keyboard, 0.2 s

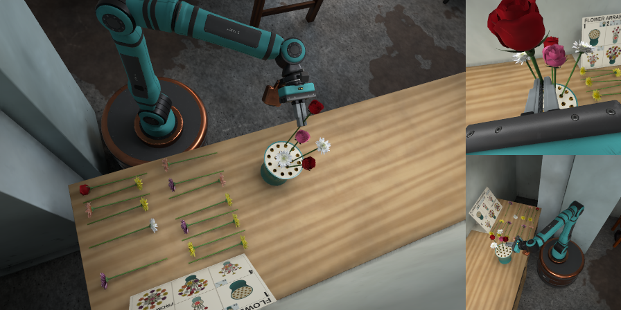R 319 842 458, 23 40 -89, -94 -15 -31, 4. Base. Camera 1968, 10 92 37, 99 -11 0

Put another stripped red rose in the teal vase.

> d6 f14 s6 k1 q1 j1 z3
